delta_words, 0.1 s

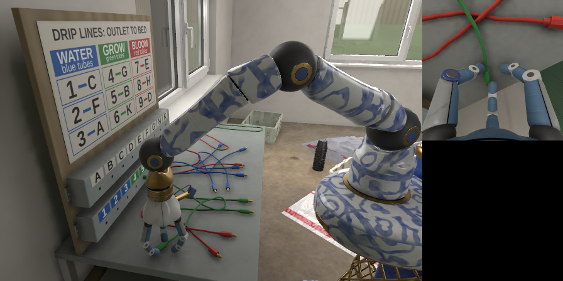R -113 510 511, 1 100 -1, 23 -1 -97, 34, tips 0 -25 147, 21 12 147, -23 13 147. Base. Camera 529, 0 40 92, 100 0 0

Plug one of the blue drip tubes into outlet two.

R up 2 tipaway 0 close 1t500501500i501501500m501499500 B500500500
